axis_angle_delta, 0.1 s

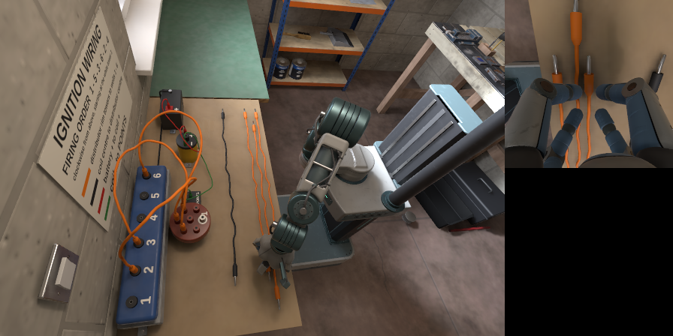R 436 299 873, 0 0 -100, 69 -72 0, 34, tips 0 -26 158, 27 0 157, 0 26 157, -26 0 157. Base. Camera 638 479 1715, -20 -53 -83, -98 15 14

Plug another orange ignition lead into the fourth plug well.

position: 0.1 -0.1 -2.0; rotation: 0.17 -0.68 0.72 0.7; gripper: 3.4; thumb: 0.0 0.0 0.0; index: 0.0 0.0 0.0; middle: 0.0 0.1 0.0; ring: 0.0 0.0 0.0
base: 0.0 0.0 0.0
